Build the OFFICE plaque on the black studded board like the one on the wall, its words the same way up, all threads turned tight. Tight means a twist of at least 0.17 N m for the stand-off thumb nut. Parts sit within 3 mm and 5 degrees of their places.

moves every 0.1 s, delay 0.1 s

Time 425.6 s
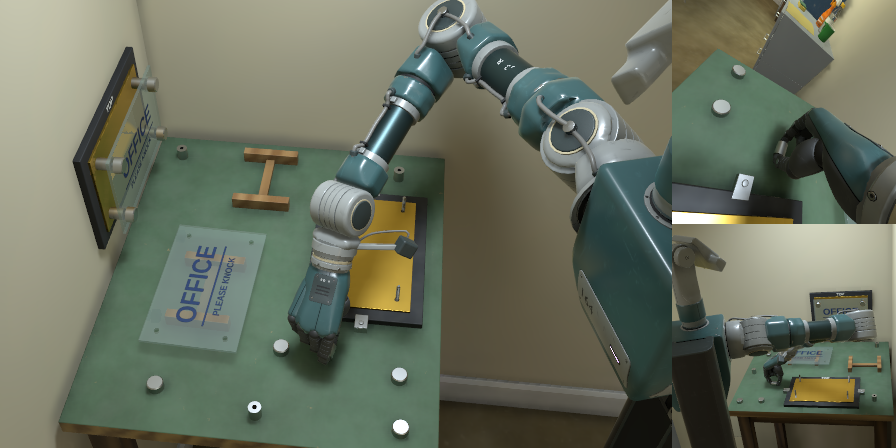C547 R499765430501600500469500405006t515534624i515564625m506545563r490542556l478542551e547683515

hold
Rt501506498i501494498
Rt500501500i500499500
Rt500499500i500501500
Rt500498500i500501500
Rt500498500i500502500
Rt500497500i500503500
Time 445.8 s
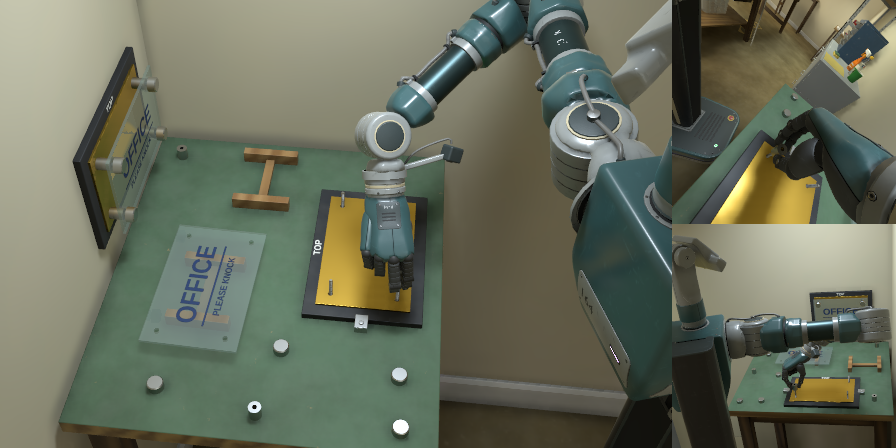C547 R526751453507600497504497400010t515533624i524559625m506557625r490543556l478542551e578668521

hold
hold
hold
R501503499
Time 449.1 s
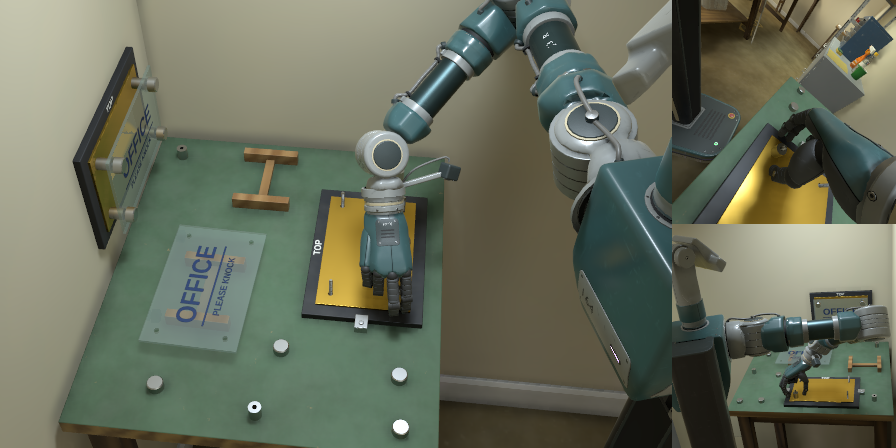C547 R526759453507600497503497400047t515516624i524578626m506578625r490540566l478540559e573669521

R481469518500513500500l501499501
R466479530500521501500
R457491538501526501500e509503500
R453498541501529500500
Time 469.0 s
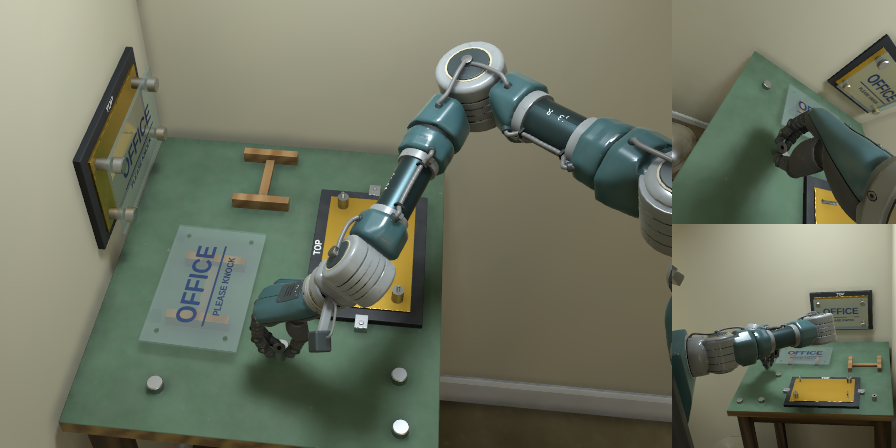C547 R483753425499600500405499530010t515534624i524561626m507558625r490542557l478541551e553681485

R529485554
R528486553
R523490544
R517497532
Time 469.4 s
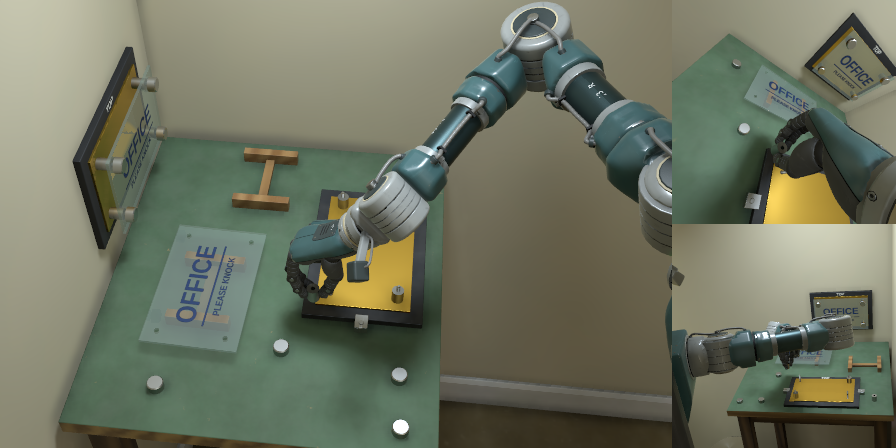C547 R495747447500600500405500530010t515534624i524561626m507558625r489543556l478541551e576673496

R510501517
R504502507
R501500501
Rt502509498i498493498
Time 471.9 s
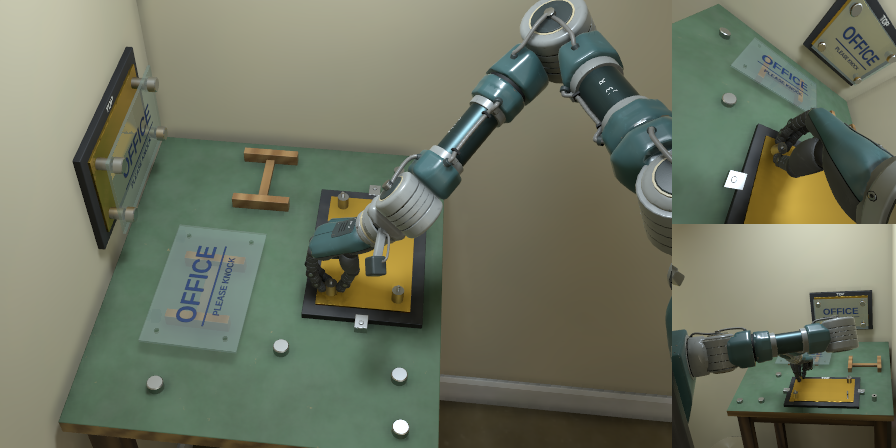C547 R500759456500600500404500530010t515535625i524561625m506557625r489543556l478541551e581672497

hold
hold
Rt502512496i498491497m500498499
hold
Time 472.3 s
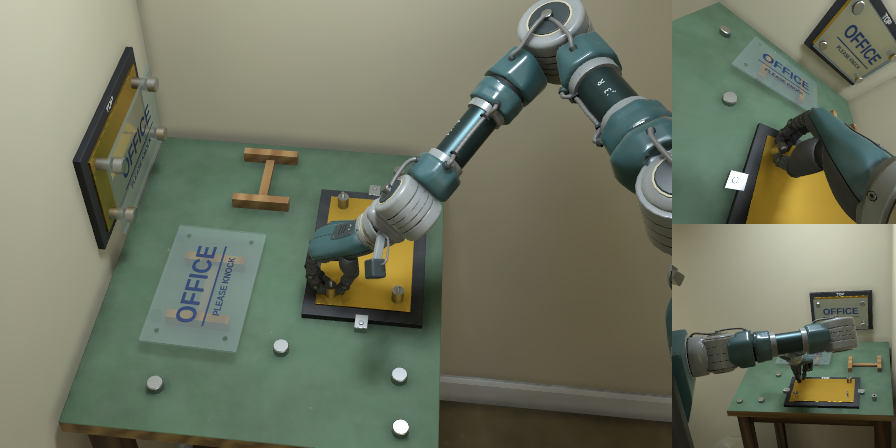C547 R500760456500600500405500530010t515535625i524561625m506557625r489543556l478541551e580672497

Rt501506499i499496499m500499500
Rt500499500i501500500m500499500
Rt500499500i500501500m500501500
Rt500499500i500502500m500502500
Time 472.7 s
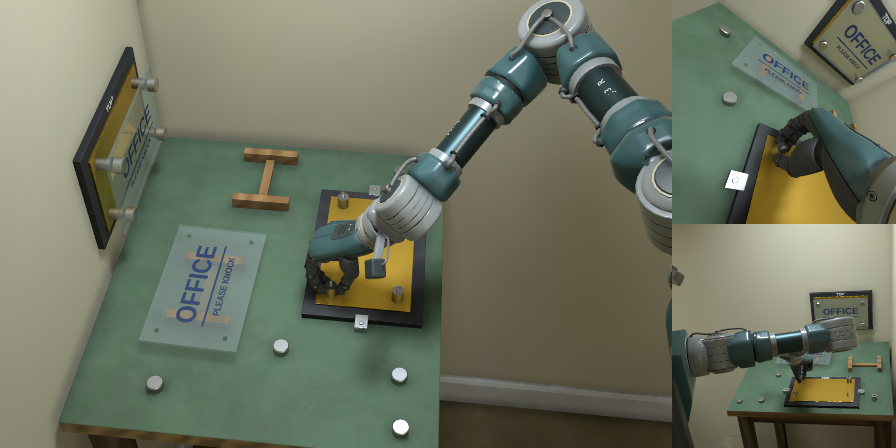C547 R500760456500600500405500530011t515534625i524562625m506558626r489543556l478541551e580672497

Rt500498500i500502500m500503500
Rt500497500i500503500m500503500
Rt500492500i500508500m500510500r500500503l500499503
Rt500488500i500513500m500514500r500499504
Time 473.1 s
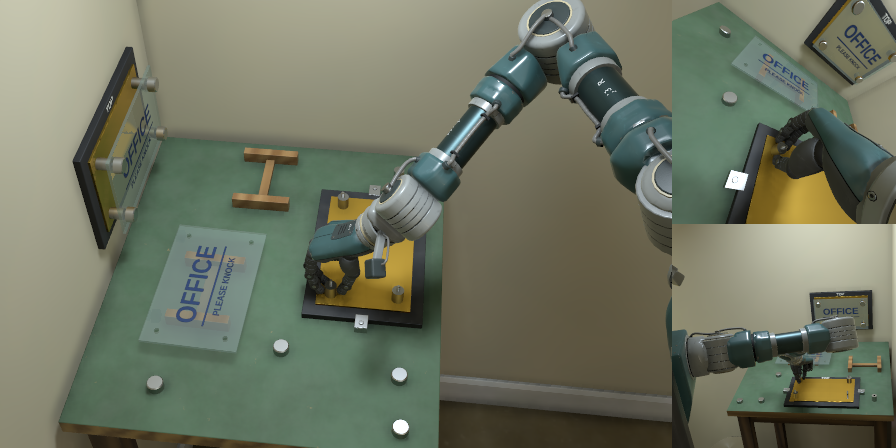C547 R500760456500600500405500530016t515531625i524564625m506560625r489543556l478541551e580672497

Rt500486500i500513500m500515500r501497505l501498506
Ri500507500r500498505
Rr500500504l500500503
Rr500501503l500500502
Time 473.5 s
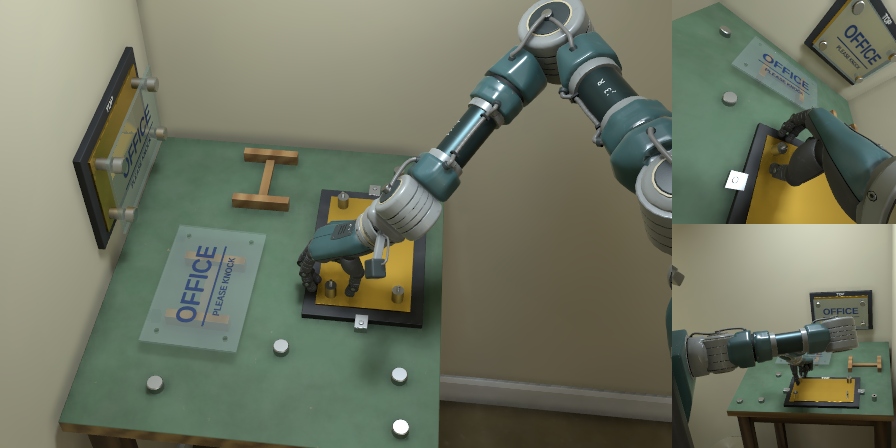C547 R500760456500600500405500530045t515517625i524578626m506576625r490540562l478539556e580672497

Rm501501500r500500502
Rr500500502l501500501
Rl501500501
R501498500r500500501
R502491501
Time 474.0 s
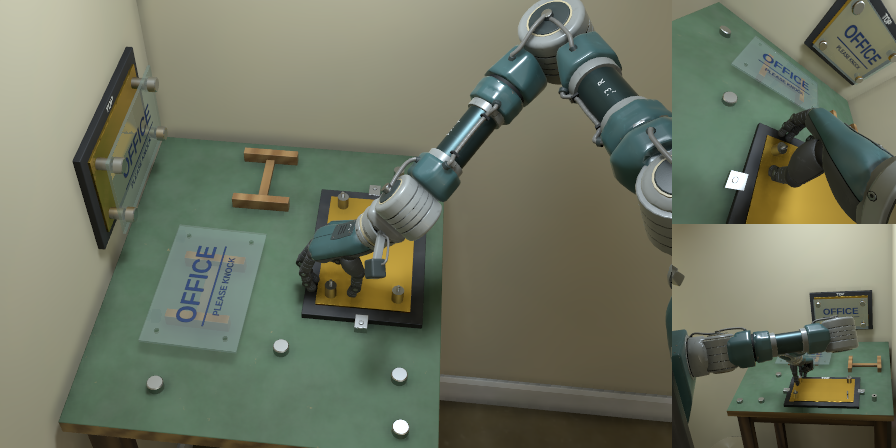C547 R500760456500600500405500530048t515515625i524578626m507578625r490541565l479539559e580672497

R503479504l500500501
R508474516500505500500
R516479535500511500500e534489507
R522487549500518500500e538490506
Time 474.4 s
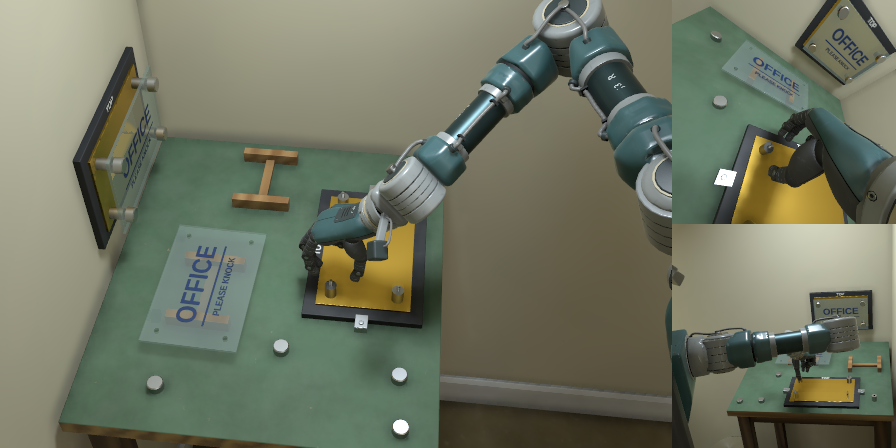C547 R502753460500600500406500534048t515515625i524578626m507578625r490541566l479539560e585670498

R525493555500523500500e537490504
R524495556500526500500e531491502
R524497556501528500500e527494501
R524496555501529500500
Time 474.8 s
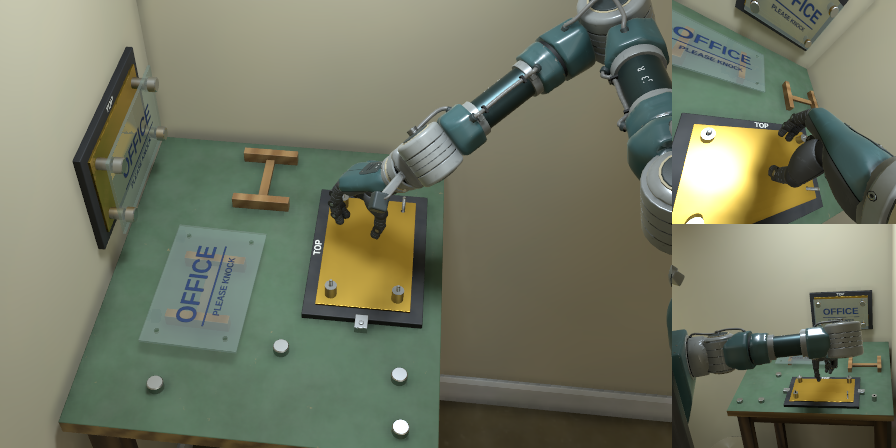C547 R512750483500600499422500562048t515515625i524578626m507578625r490541566l478539560e599666500

R524496555500529500500
R524496556500529499500
R524496556500528499500
R523497553501524500500
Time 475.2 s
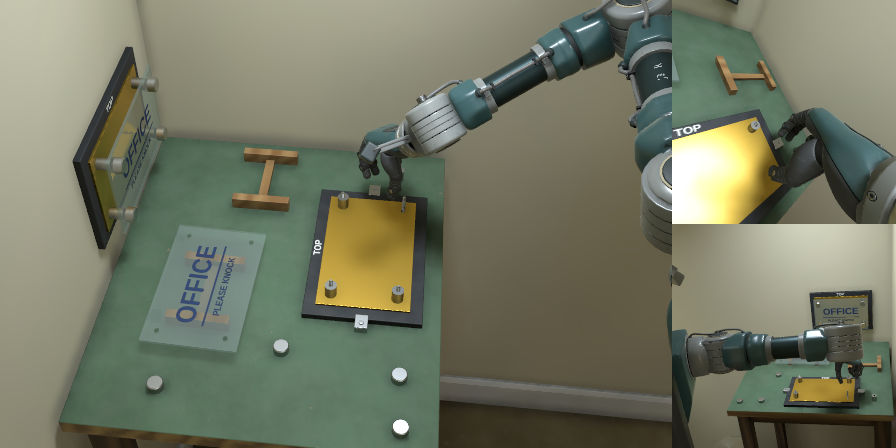C547 R522749506500600499453501588048t515515625i524578626m507578625r490541566l478539560e608664499

R522498551501520500500
R518504540501514500500
R510512523500508500500
R504515508500504500500
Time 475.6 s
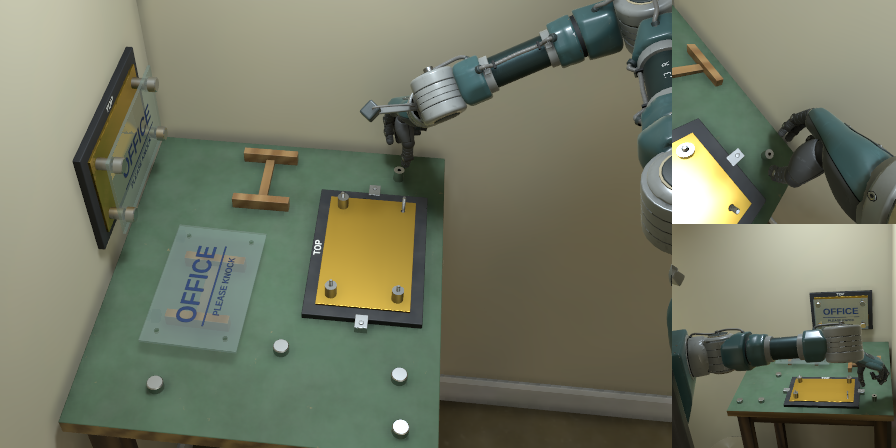C547 R530750525500600500477500597048t515515625i524578626m507578625r490541566l478539560e611663499

hold
hold
hold
hold
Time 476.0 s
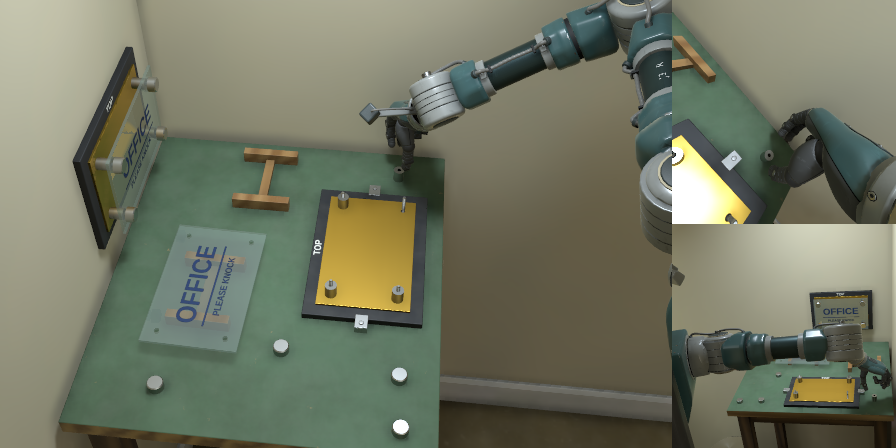C547 R530753526500600500479500598048t515515625i524578626m507578625r490541566l478539560e609663499

hold
R500500499
hold
R500500499
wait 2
R500506498t500506500i500495500m500495500e496506501
R500512498
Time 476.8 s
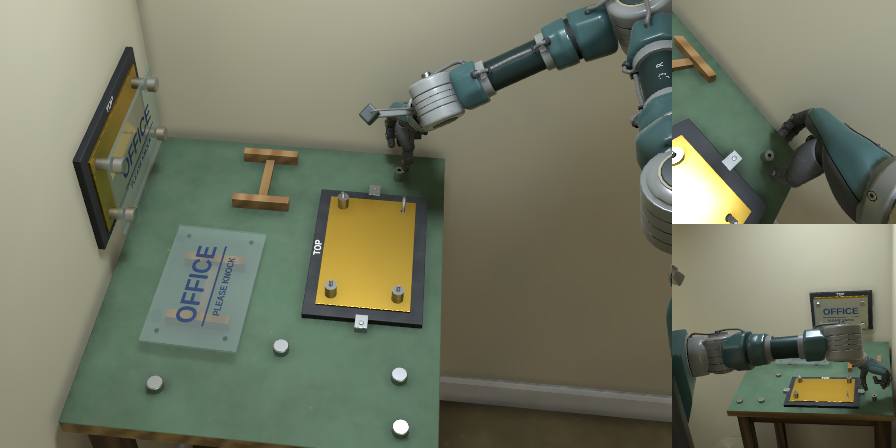C547 R530753526500600500479500598048t515515625i524578626m507578625r490541566l478539560e609663499

R499515498501500500500i500494500m500495500
R501516499t500506500i500494500m500494500
R501517499i500494500m500495500
R500516499t500506500i500494500m500494500
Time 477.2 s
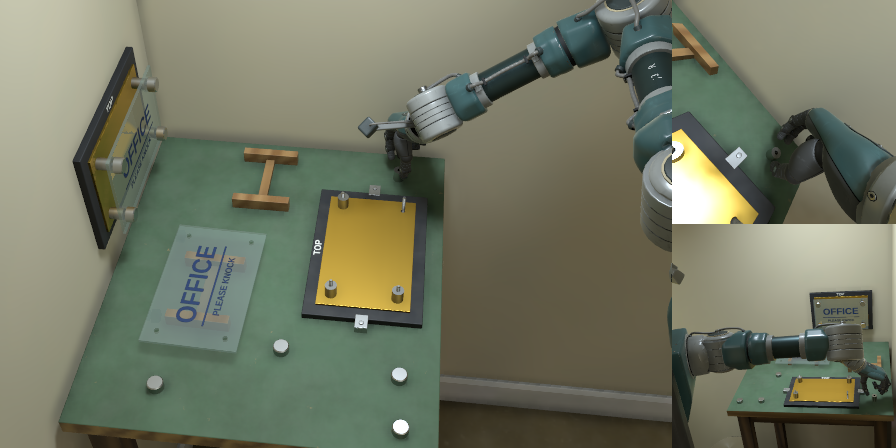C547 R530760526501600500479500598033t515523625i524570626m507571626r490541566l478539560e606665499

R500511499t500506500i500494500m500494500
R500506499t500506500i500494500m500494500
Rt500506500i500494500m500494500
Rt500506500i500494500m500494500
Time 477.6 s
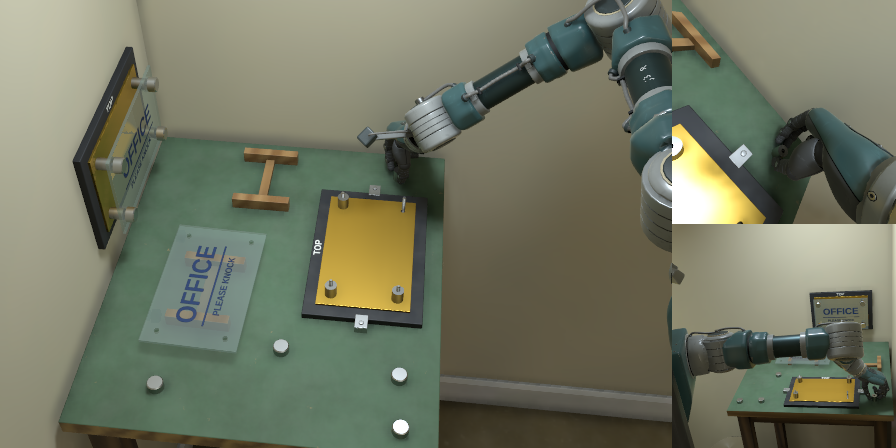C547 R530764526500600500479500598018t515530625i524563626m507563626r490541566l478539560e603666500

Rt500506500i500494500m500494500
Rt500502499i499493499m500499499
Rt500506498i499498499m499498499
Rt501511497i499497499m499496498r500500498l500500498
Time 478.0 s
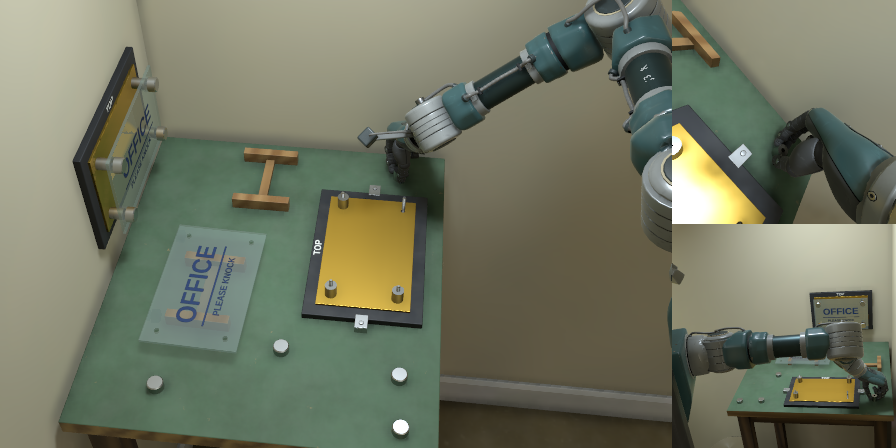C547 R530764526500600500479500598012t515531625i524557626m507560626r490541566l478539560e603666500

R500498498t501512496i499497498r500500497l501500497
R501487494t501510497m500495498
R501476488500499500500i499495498r500500497l501501497
R502469474r500500497
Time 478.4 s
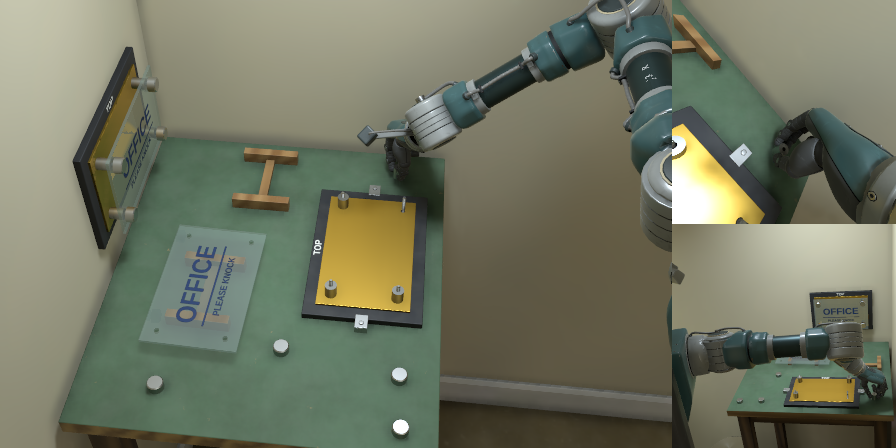C547 R530761525501600500479500598010t515534624i524559625m506560626r490540563l479539557e604665500

R502469460500498500500
R502471454500498500500t501510497i499494498m500494497r500500497l500500498
R502476457500498500500t501511497i498494498m500493497l500500498
R501486466499498500500t501512497r500501497l500500498e503501500
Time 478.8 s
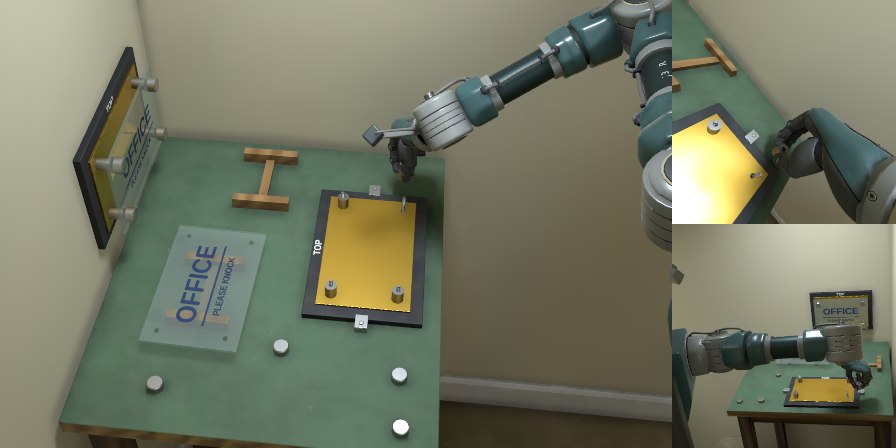C547 R530749510500600501477499597010t515534624i524558625m506560625r490540560l479540554e610663499

R501494477i498494498l500501498e499503500
R501499489r500501498l500501498e498503500
Rt500512496r500501498
hold
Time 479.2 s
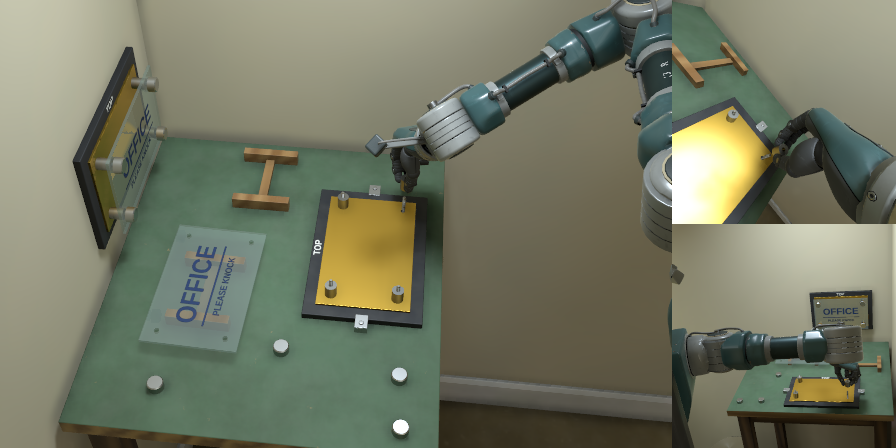C547 R531747502500600500475500597010t515534625i524558625m506559625r490541557l478541552e611663499

hold
R500506498
R500512498
R500513498
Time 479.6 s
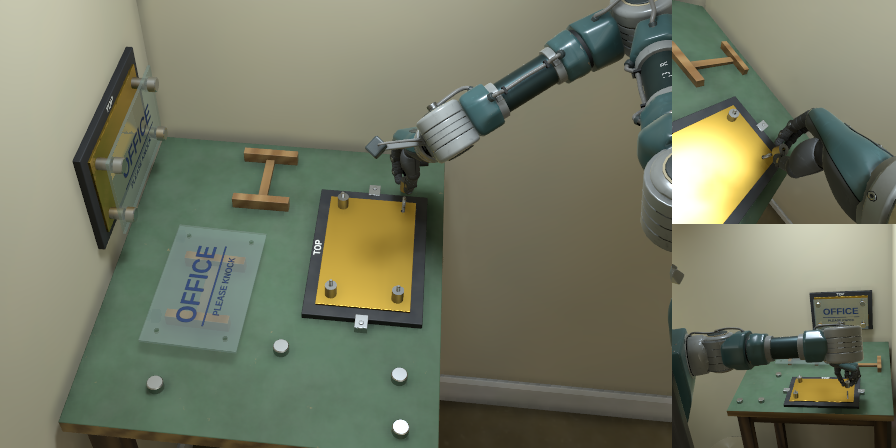C547 R531748502500600500475500597010t515534625i524558625m506559625r490542556l478541551e610664499

R500509499
R501507499
R501506499
hold
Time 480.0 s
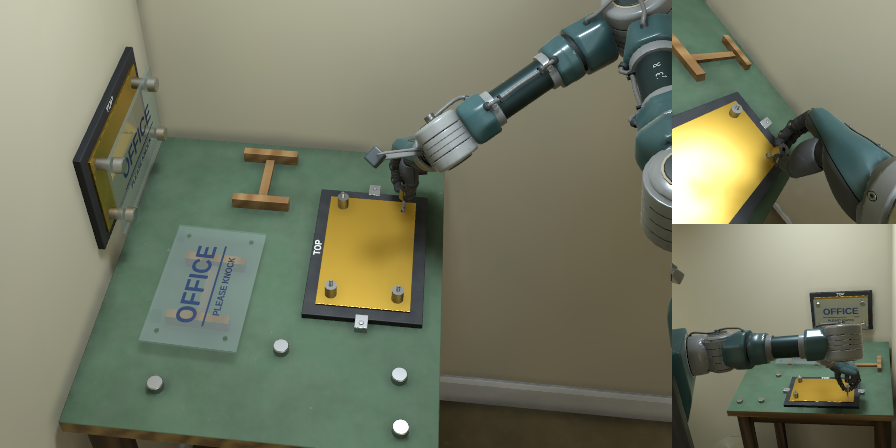C547 R531752501500600500475500597010t515534625i524558625m506559625r490542556l478541551e608664499

hold
hold
R500503499
R500507499
R501511499
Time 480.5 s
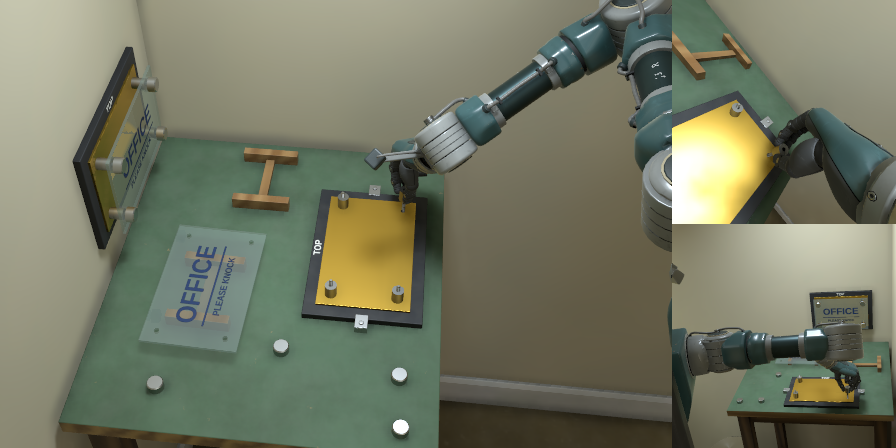C547 R531753501500600500475500597010t515534625i524558625m506559625r490542556l478541551e607664499

R501512499
R501511499
R500510499
R501507499
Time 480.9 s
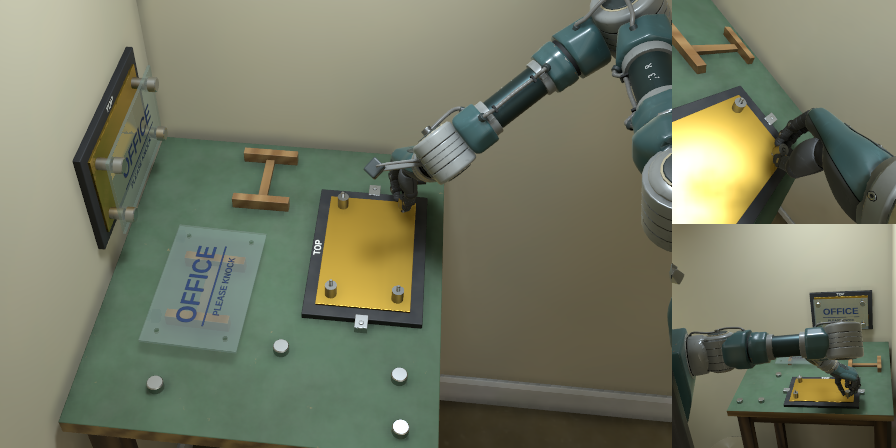C547 R531758501500600500475500597010t515534625i524558625m506559625r490542556l478541551e604665500

R501504499
hold
hold
R500500500t500509497i499495498m500495498r500501500
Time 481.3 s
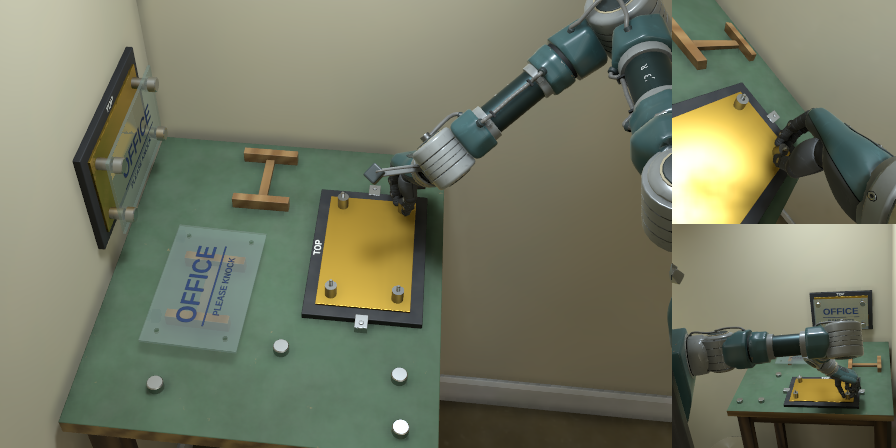C547 R531760501500600500475500597010t515534625i524558625m506559625r490542556l478541551e603665500

Rt500503499i500498499m500498499
Rt500499500i500501500m500501500r500499500
Rt500499500i500502500m500502500r500499500
Rt500499500i500503500m500502500
Rt500498500i500503500m500503500
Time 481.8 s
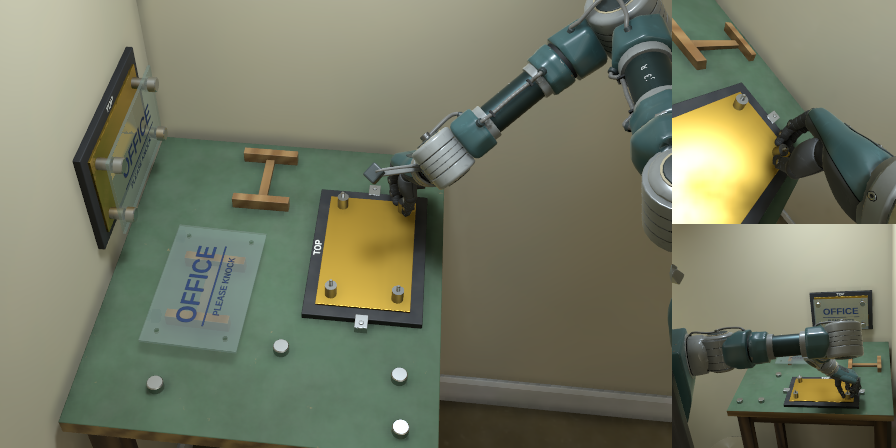C547 R531760502500600500475500597013t515532625i524559625m506561625r490542556l478541551e603665500

Rt500495500i500506500m500506500r500500501l500499501
Rt500490500i500510500m500510500r500498503l500499504
Rt500486500i500515500m500514500r500499506l500499503
Rr500499504l501499506
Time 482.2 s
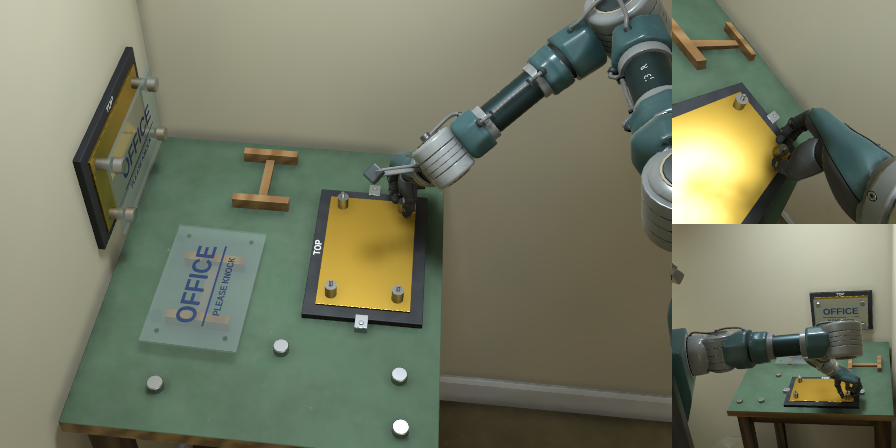C547 R531760502500600500475500597025t515527625i524566625m506567625r491541558l478540553e603665500

Rr500500503
Rr500500502l501499504
Rr500500502l500500502
Rr500500502
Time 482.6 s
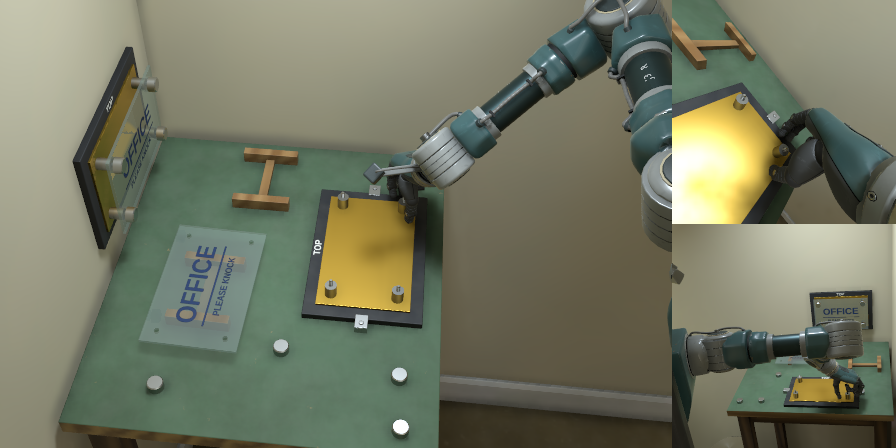C547 R531760502500600500475500597047t515516625i524578625m506578625r491540563l479539559e603665500

Rr500500502
hold
R501497499r499500502
R501490499
R501482499r500500501
R501479499
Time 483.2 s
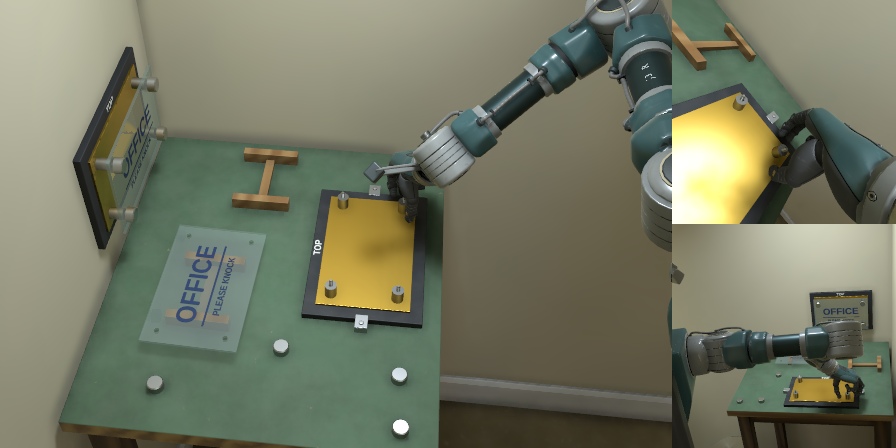C547 R531759502500600500475500597047t515516625i524578625m506578625r490540566l479539560e604665500

R500482498
R501489499
hold
hold
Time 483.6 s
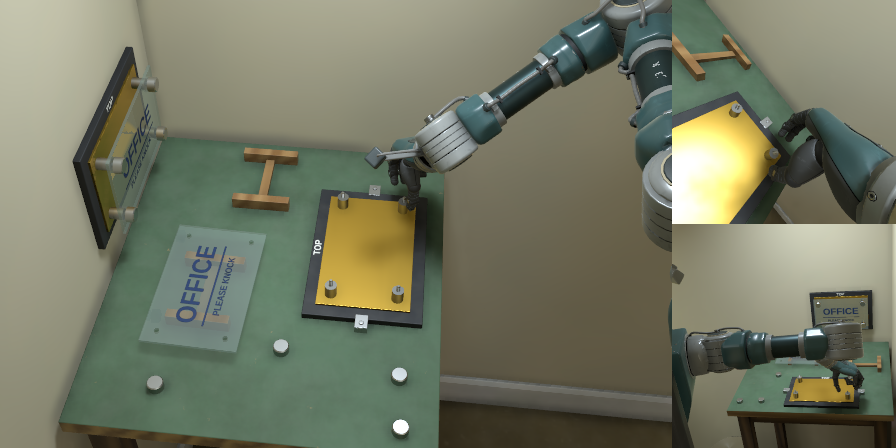C547 R531752501500600500475500597047t515516625i524578625m506578625r490540566l479539560e607663499

hold
Rt500517500i497514500m497490501r500498505l501498495
Rt501526498m497485496r499502509
Rt502526497i498512500m499484495r498502509
Rt502520496i499505500m501484493r498503510
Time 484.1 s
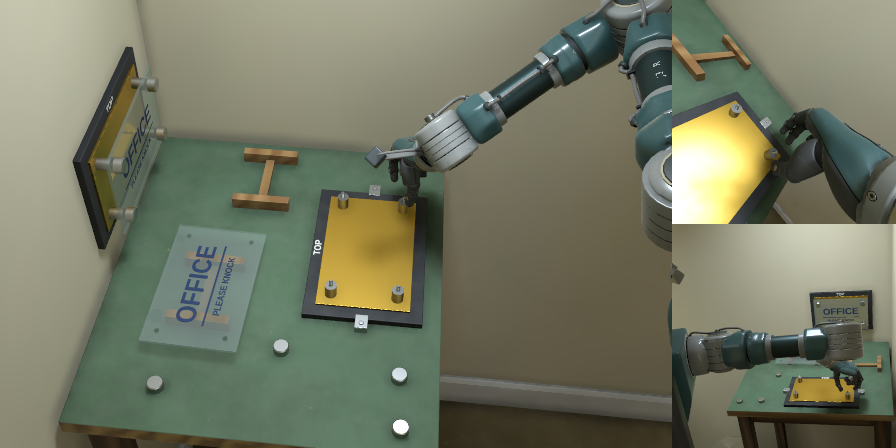C547 R531752502500600500475500597035t515529625i522588626m504569625r490539571l479538556e607663499

Rm501485492r499504509
Ri500501500m500486491r500505509
Rm500487490r500506509
Rm501488490r500507509
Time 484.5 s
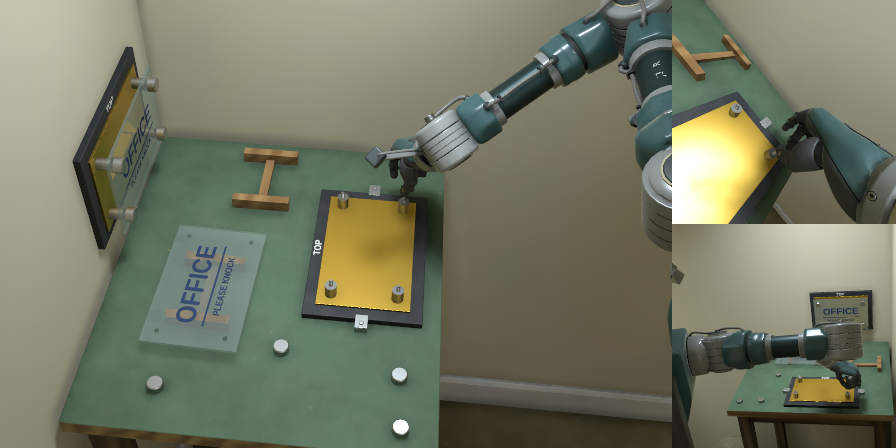C547 R531752502500600500475500597009t517548621i521593626m504550615r489544583l479537555e607663499

R500499499m501489489r500508509
Rm500490489r500508508
Rm500490488r500509508
Rm500491488r500510507
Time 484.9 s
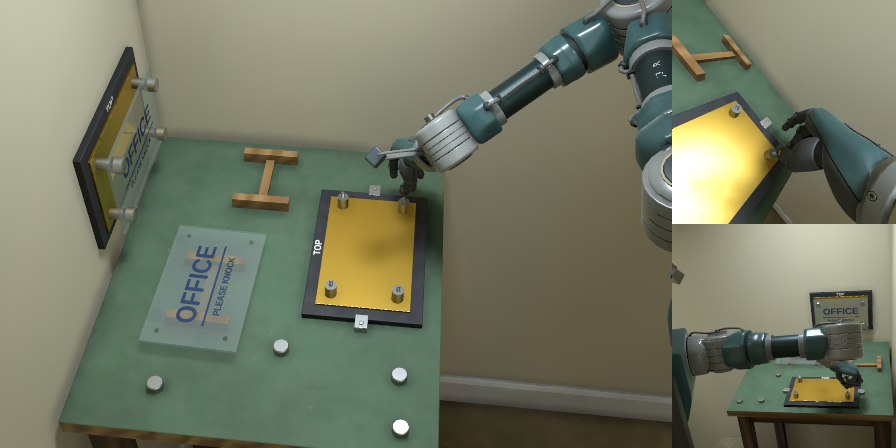C547 R531752502500600500475500597004t517548621i521593626m505539606r489553595l479537555e607663499

R499500498500498500500m500491488r500511507
R493501497501489500500m500493488r500511506e502504500
R485502495501479499500m500494489r500508505e500502500
R479502494502470499500m500496491r500506504e500499500
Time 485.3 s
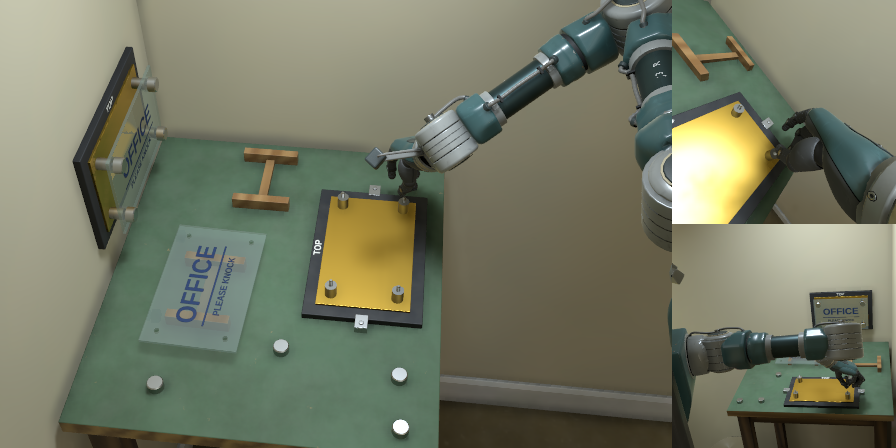C547 R529752501500600500470500595000t518548621i521593626m505530595r489566604l480537555e608664499

R476502492503464498500m501498492r500504504
R474501491505459498500m501499493r500504504
R472499489507456497500m500499493r499503504
R472496489510454497500m500499493r499504504
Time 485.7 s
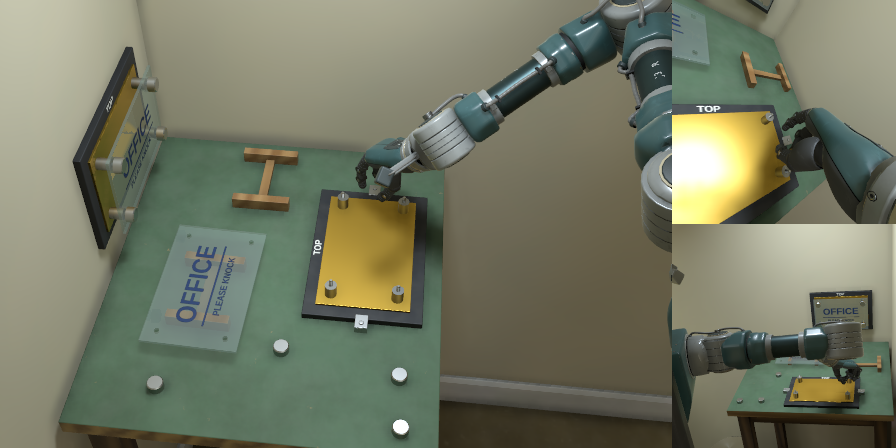C547 R520753499502600505429498570000t518548621i521593626m505529589r489573609l480537555e607663499

R473495488512453497500m500499493r500504503
R475493488515453498500m500500493r500504503
R476491487518454500500m500500493r500504503e490497500
R478490486521455501500m501500493r500504503e491498500
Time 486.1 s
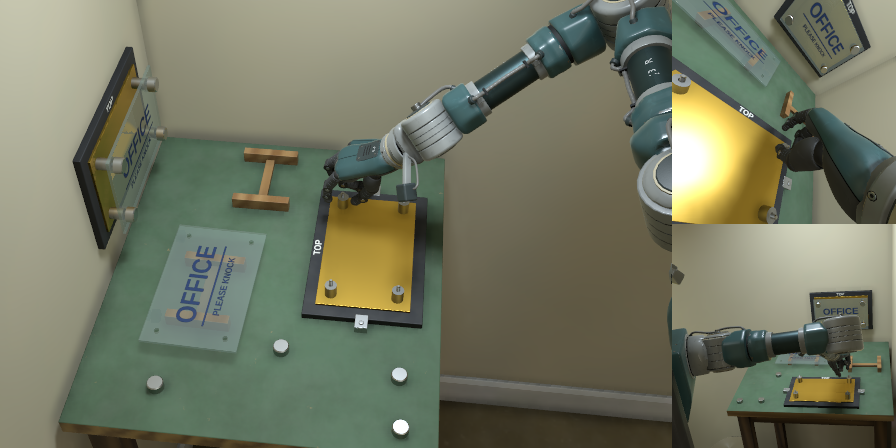C547 R509752495499598521401496512000t518549621i521593626m505529584r488578614l480537555e602660499

R480488486524456502500m501501494r500504503
R482488485527458503500m501501494r500505503
R483487485530460504500m500501494r500505502
R485487485532462505500t499500500m500501494r500505502
